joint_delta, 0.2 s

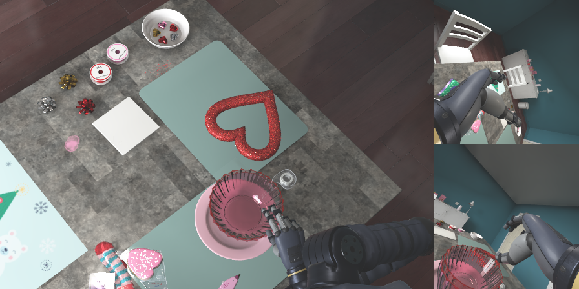R joints -60 23 -21 140 77 98 -76, 172 -382 227, 38 -78 -50, 19 -46 87, 62, tips 15 8 124, 24 85 126, 6 86 125, -10 40 66, -21 39 60. L joints 58 13 -7 107 54 -86 105, 595 69 589, 17 -99 -2, -89 -16 42, 96, tips 15 12 123, 21 -106 124, 4 -106 125, -13 -107 122, -28 -104 102. Torso joints 751. Camera 390 185 1740, -4 -46 -89, -99 -7 8

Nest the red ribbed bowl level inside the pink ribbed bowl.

done
